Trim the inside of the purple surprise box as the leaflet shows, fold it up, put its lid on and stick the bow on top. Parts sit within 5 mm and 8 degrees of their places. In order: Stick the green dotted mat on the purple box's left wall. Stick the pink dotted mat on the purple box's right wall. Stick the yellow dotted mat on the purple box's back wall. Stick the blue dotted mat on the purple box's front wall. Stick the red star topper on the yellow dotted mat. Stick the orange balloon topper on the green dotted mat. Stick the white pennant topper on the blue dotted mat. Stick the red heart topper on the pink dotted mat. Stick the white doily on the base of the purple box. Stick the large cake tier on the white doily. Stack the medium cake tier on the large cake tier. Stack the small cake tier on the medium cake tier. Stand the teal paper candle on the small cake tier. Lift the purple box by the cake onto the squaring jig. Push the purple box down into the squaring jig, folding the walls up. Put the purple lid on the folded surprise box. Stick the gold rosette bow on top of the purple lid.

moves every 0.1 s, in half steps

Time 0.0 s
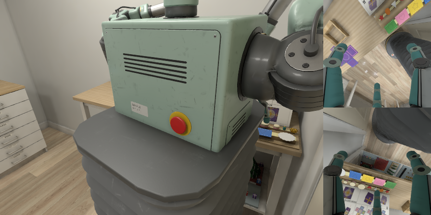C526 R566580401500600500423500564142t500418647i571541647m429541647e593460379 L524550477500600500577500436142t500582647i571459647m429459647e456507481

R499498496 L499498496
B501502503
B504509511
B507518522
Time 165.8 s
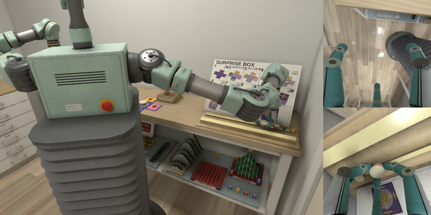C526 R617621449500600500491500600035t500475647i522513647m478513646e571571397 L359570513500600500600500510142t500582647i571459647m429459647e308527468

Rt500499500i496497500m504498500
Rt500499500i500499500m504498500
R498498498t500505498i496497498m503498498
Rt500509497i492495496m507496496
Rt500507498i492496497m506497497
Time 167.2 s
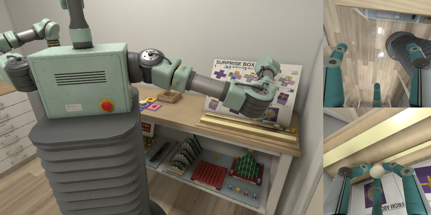C526 R607614455501600500490500599032t500476647i521512647m480512646e572566394 L359570513500600500600500510142t500582647i571459647m429459647e308527468

R392486552500496502500t500507498i492495497m507496498e506482503
R388494555t500507497i491495496m508496497e510482513
R386496557500496502500t500508497i490494496m510495496e513480524
R386498555e516476532
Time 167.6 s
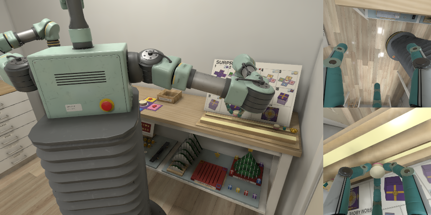C526 R586614466501600500488500599031t500477646i521513646m480512646e573563396 L359570513500600500600500510142t500582647i571459647m429459647e308527468

R388496555e518478546
R388498555500498502500e520478558
R388496557500496502500e521474570
R386498555e521468582
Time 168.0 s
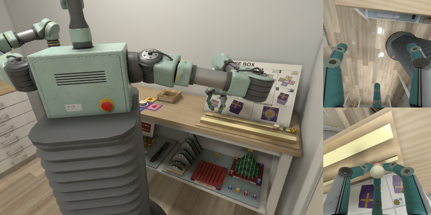C526 R565614477500600500486500599031t500477646i521513646m480512646e577558406 L359570513500600500600500510142t500582647i571459647m429459647e308527468

R386496555e520464590
R386496555502498502500
R388496555502496500500
R388496553
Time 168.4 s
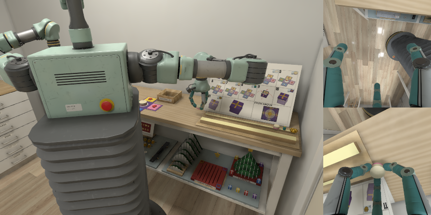C526 R544614488501600500485500599031t500477646i521513646m480512646e580550424 L359570513500600500600500510142t500582647i571459647m429459647e308527468

R388496555500496502500
R388496555
R388498555500496502500
R388496555
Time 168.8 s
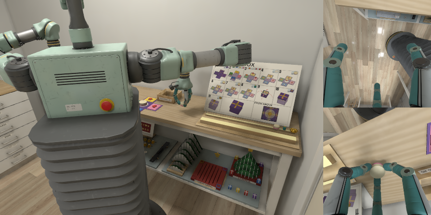C526 R524614499501600500482500598031t500477646i521513646m480512646e577540451 L359570513500600500600500510142t500582647i571459647m429459647e308527468

R386496555
R386496555502498502500
R388498555502496502500
R388498555m510496496
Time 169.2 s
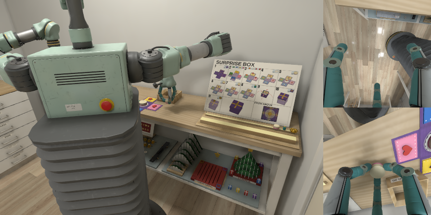C526 R503614510500600500481500598031t500477646i521513646m480512646e564534476 L359570513500600500600500510142t500582647i571459647m429459647e308527467

R388496555500496502500
R388496555
R390496555
R390498553500498500500
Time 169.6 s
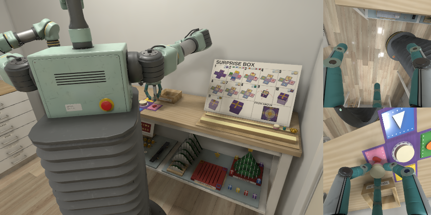C526 R484613519500600500480500598031t500477646i521512647m480513646e546531496 L359570513500600500600500510142t500582647i571459647m429459647e308527467

R400502549502496500500
R413506542
R439510530502498502500i489495496
R464510517
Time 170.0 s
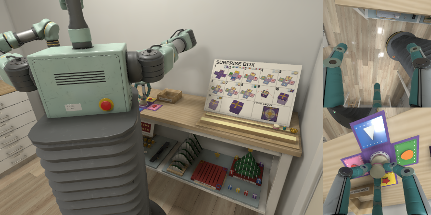C526 R466615528501600500478500597031t500477646i521513647m480513646e530531506 L359571513500600500600500510142t500582647i571459647m429459647e308527467

R485506508
hold
hold
hold
hold
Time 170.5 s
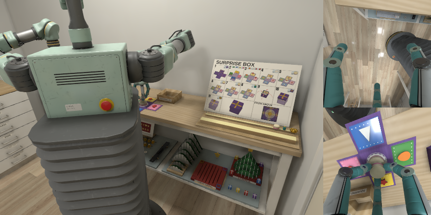C526 R465616529500600500478500597031t500477646i521513647m480513646e528532507 L359570513500600500600500510142t500582647i571459647m429459647e307527467

hold
hold
R504498498
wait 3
R501502496
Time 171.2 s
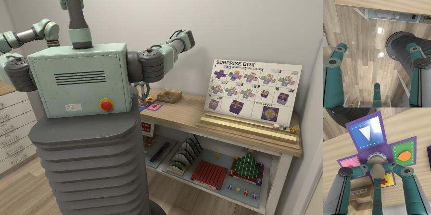C526 R465616529500600500478500597031t500477646i521513647m480513646e528532507 L359570513500600500600500510142t500582647i571459647m429459647e307527467

R501506496
R501510494
R501514496
R501514496
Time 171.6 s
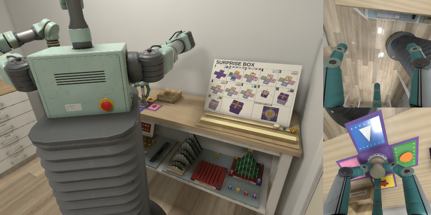C526 R466618529500600500478500597031t500477646i521513647m480513646e528533507 L359570513500600500600500510142t500582647i571459647m429459647e307527467

R502514498
R502510498
R502508498
hold
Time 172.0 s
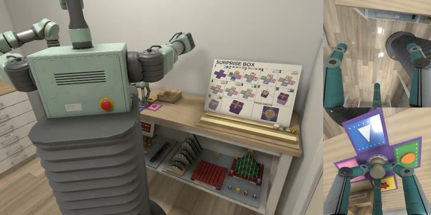C526 R466620529500600501478499597031t500477646i521513647m480513646e528535508 L359570513500600500600500510142t500582647i571459647m429459647e307527467

Ri490495496m509497497
R502504498498500500500
hold
hold
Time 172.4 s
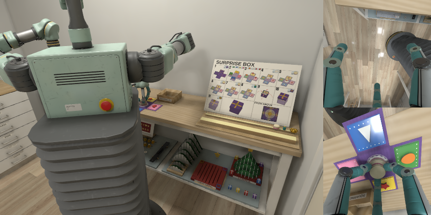C526 R466620529500600500478500597031t500477646i521513646m480513646e528535508 L359570512500600500600500510142t500582647i571459647m429459647e308527467

hold
R502502498
R502498498
R502496498
R502494498t500505498i492496497m507497498
Rt500502499i497499499m502499499
Rt500499500i501500500m499500500
Rt500498500i502501500m498501500
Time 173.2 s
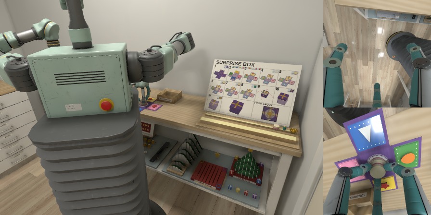C526 R466620529500600500478500597034t500476646i522514647m479514647e528535508 L359570513500600500600500510142t500582647i571459647m429459647e307527467

Rt500497500i503501500m498502500
Rt500496500i503502500m497502500
R500498498t500495500i504502500m496502500
Rt500496500i503501500
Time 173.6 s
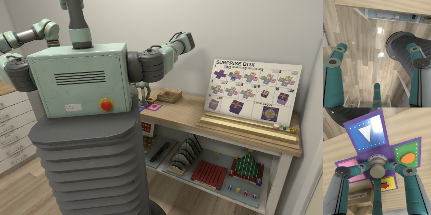C526 R466620529500600500478500597043t500471646i526516647m475516647e528535508 L359570513500600500600500510142t500582647i571459647m429459647e307527467

Rm498500500
hold
Rm499500500
Rm499500500
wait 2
R502488498
R503476496t500504500i496497500m504498500
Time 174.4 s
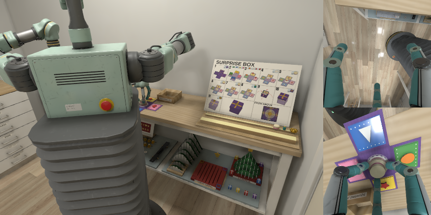C526 R466619529500600500477500597046t500470646i527516647m473516647e528534508 L359570513500600500600500510142t500582647i571459647m429459647e307527467

R511464493t500502500i496497499m504498499
R524460485t500506498i492495497m508495497
R551468471500502500500t500501500i499499500m501499500
R579482459t500503499i496498499m503498499
